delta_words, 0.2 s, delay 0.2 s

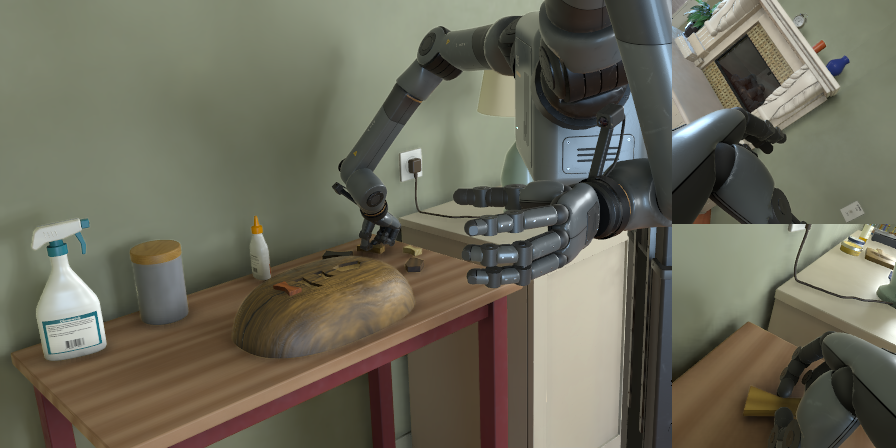R 45 640 1854, -28 94 20, 69 6 72, 2, tips 17 31 107, 25 57 109, 6 44 67, -13 41 60. L 115 228 733, -100 -3 5, 6 -7 100, 96, tips 17 13 122, 29 -106 123, 6 -107 125, -18 -107 121. Base. Camera 649, -2 29 96, 100 7 0

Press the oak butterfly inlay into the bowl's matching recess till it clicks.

R left 13 up 33 near 48 cw 3 close 2t501504499i500496498m500500499r500500499 L right 0 B500500500
